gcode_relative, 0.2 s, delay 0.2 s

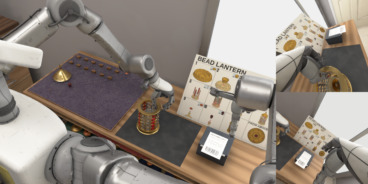R 474 -500 322, -1 0 -100, 100 0 -1, 104, tips 9 -10 133, 25 112 135, 6 113 135, -11 113 131. L 587 -196 127, -7 8 -99, -56 82 11, 24, tips 15 -29 134, 25 -69 136, 7 -69 135, -11 -45 67. Base. Camera -176 -509 939, 65 37 -67, 50 -86 2

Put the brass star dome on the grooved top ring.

T1 G91 G1 X-0.5 Y0.0 Z0.2
T2 G91 G1 X-0.3 Y0.7 Z13.1 A0.0 B0.0 C0.0 S19.8
